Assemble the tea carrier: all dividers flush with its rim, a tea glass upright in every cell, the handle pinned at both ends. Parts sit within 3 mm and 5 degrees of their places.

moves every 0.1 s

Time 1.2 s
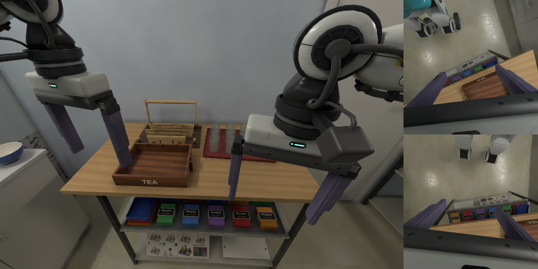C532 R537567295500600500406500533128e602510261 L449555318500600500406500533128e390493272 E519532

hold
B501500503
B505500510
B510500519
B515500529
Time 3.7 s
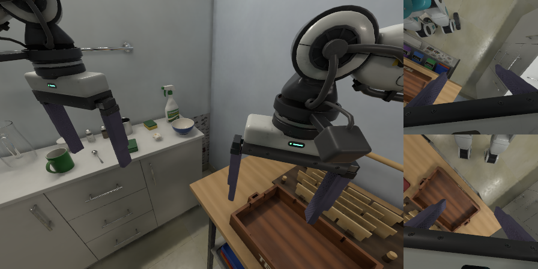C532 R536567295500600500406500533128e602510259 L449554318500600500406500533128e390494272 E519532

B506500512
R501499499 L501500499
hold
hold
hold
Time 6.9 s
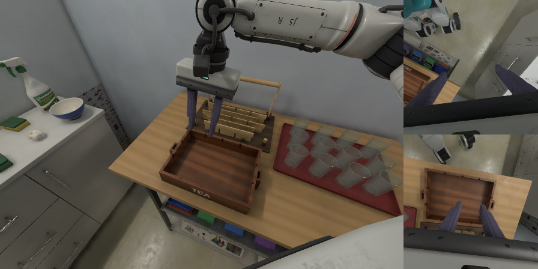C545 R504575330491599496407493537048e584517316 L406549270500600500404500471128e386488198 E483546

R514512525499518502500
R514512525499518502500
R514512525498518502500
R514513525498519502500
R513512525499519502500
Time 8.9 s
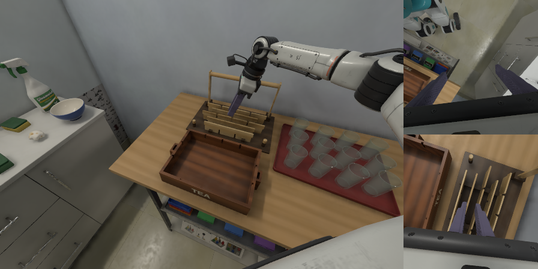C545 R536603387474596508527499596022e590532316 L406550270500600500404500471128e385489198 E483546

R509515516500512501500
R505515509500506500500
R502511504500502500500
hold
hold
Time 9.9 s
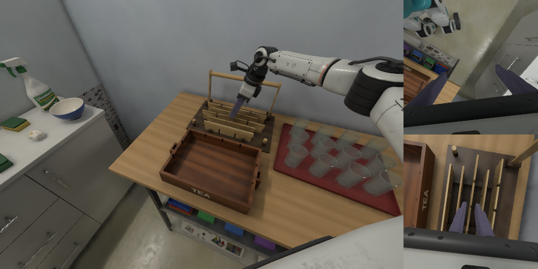C545 R539611391474596510538500592022e588536317 L406550270500600500404500471128e386488198 E483546

R501515500
R500513500
R499512500
R500507500
R500502500
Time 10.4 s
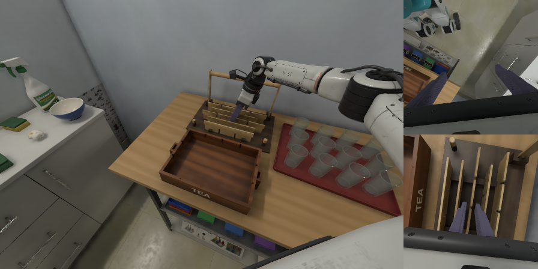C545 R539618391474596510538500592022e587539317 L406550270500600500404500471128e386488198 E483546

hold
R500500500500500500478
hold
hold
hold
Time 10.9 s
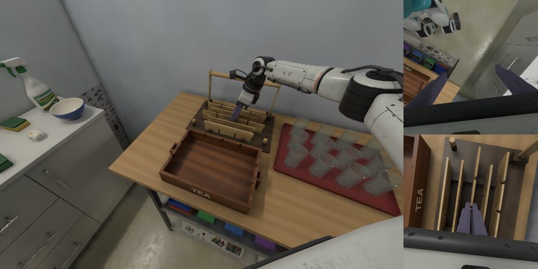C545 R539618391474596510538500592004e587539317 L406550270500600500404500471128e386488198 E483546

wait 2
R500498500
R500490500
R500479500
R500467499
R499461496
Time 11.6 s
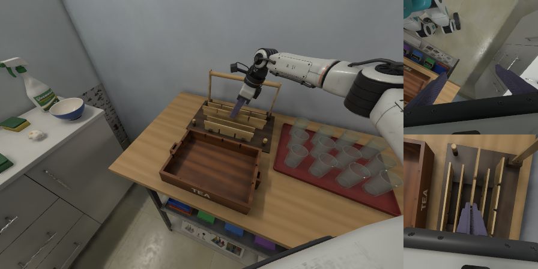C545 R539609391474596511538500592004e589535316 L406550270500600500404500471128e386488198 E483546

R492469480
R484482462
R480492452500500500500
R479496450
R478499450e517493490
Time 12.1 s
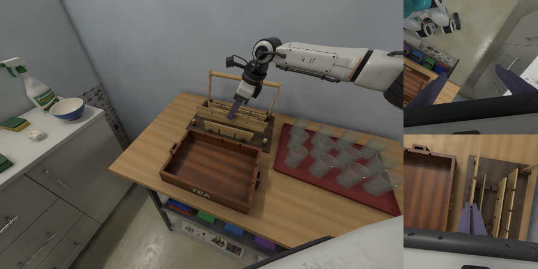C545 R532600374475596511538499592004e601529311 L406550270500600500404500471128e385488198 E483546

R478499449e513494492
R479500449e509495494
R479502449
R479503449
R479503450
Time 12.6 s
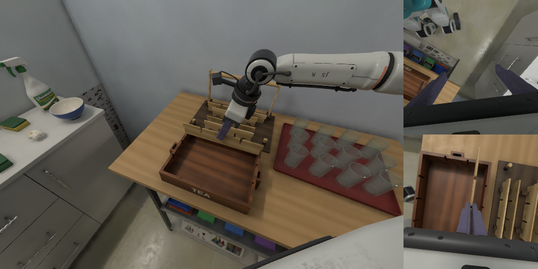C545 R520599344475596511538499592004e606526308 L406549270500600500404500471128e386488198 E483546

R480504453
R481504457
R486507468
R492510481
R497508492
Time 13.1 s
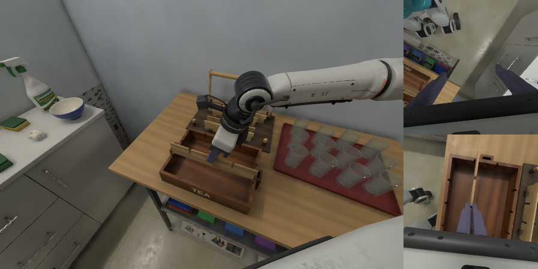C545 R511603324475596511538500592004e602527310 L406549270500600500404500471128e386488198 E483546

hold
hold
hold
R501508500
R501517499e499504501
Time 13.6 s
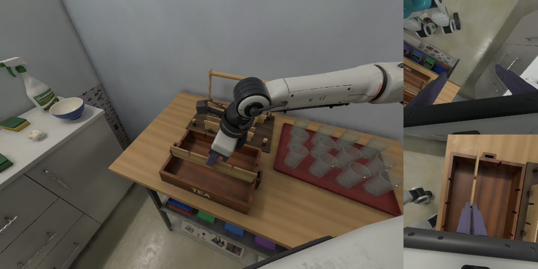C545 R511606324475596510538500592004e602528310 L406549270500600500404500471128e386488198 E483546

R500519499
R500516499
R500511499
R500506500
R501503502
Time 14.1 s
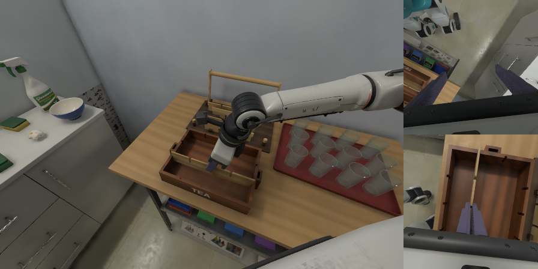C545 R511612323474596510538500592004e601530311 L406549270500600500404500471128e386488198 E483546

R502502504
R501503503
R500503500
R500502499
hold
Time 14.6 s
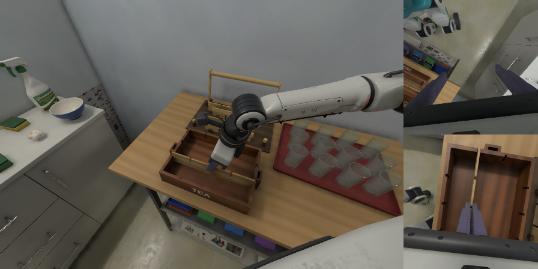C545 R511613324475596510538500592004e601531311 L406549270500600500404500471128e386488198 E483546

hold
hold
R500504500
R500508500
R500509500
R500507500
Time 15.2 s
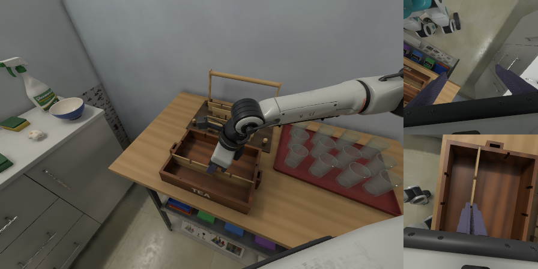C545 R511616324475596510538500592004e601532311 L406549270500600500404500471128e386488198 E483546

R500504500
R500502500
hold
hold
R500500500500500500516
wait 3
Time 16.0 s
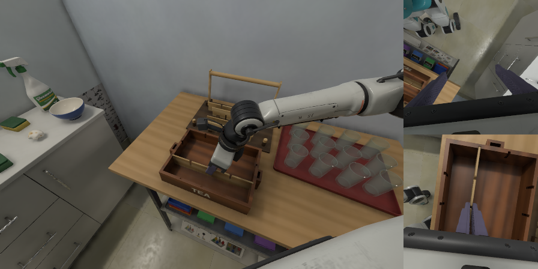C545 R511617324474596511538500592016e601533311 L406549270500600500404500471128e386488198 E483546

hold
hold
R500493500
R500481501
R503472509501500500500
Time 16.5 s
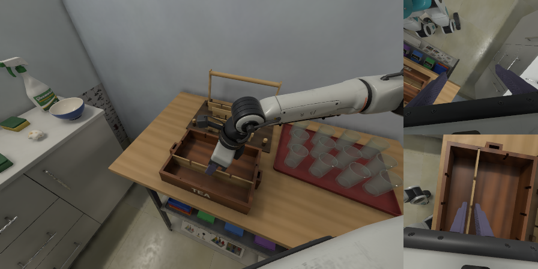C545 R511613324474596511538500592020e602531311 L406549270500600500404500471128e386488198 E483546

R509468522502500501500
R514471534503500503500e516488489
R518478542504499503500
R519484546505499503500
R520487547506500503500
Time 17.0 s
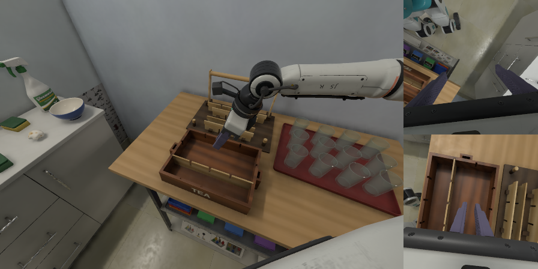C545 R519600342470594516537496593020e609527305 L406550270500600500404500471128e386488198 E483546

R520491548506500503500
R520495548505500503500
R520498549505500503500
R520500548506499503500
R520502548506499503500
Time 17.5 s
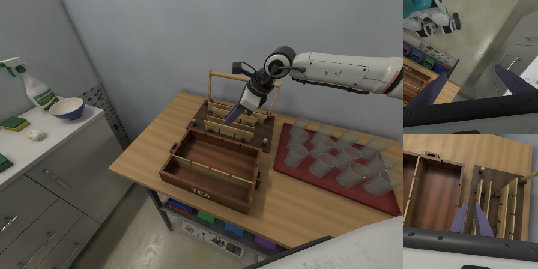C545 R530597369464590525537489592020e612530304 L406550270500600500404500471128e386488198 E483546

R520505548506500503500e495505504
R520509547506500503500e492507507
R519512547506500503500e490510508
R518514544506500503500e487513509
R516514540505500503500e484513511
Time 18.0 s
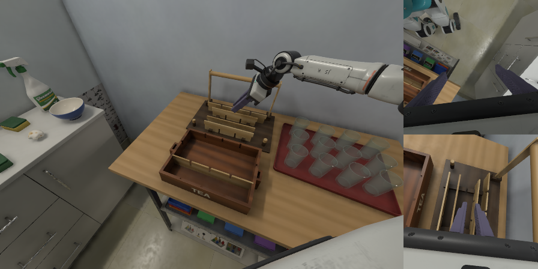C545 R541602394459585533537482591020e606535308 L406550270500600500404500471128e386488198 E483546

R513514532503500502500
R509513523
R505510513
R502504505501500500500
hold
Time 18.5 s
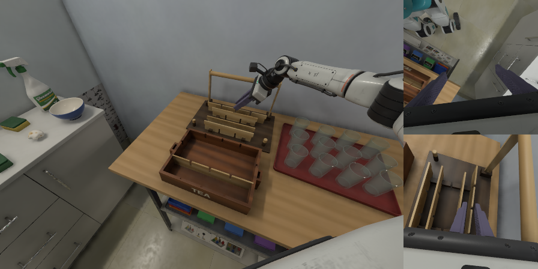C545 R545608405457583535537481591020e600539311 L406549270500600500404500471128e386488198 E483546

hold
hold
R500506502498500501500
R501513504496500502500
R501516503495500502500
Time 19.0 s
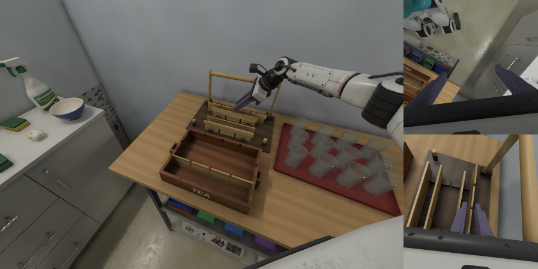C545 R546609406456583534538483591020e597541313 L406549270500600500404500471128e386488198 E483546

R500515502495500502500
R500514501495500501500
R500512500496500501500
R500507500
hold
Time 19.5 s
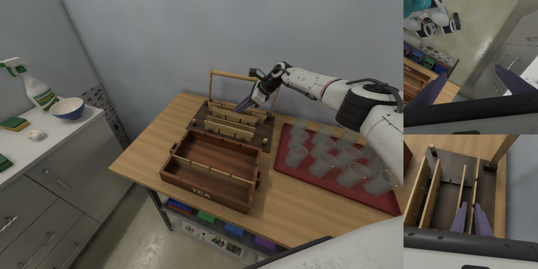C545 R546617406454584527538492592020e589546315 L406550270500600500404500471128e386488198 E483546

hold
R500499500500500500480
hold
hold
hold
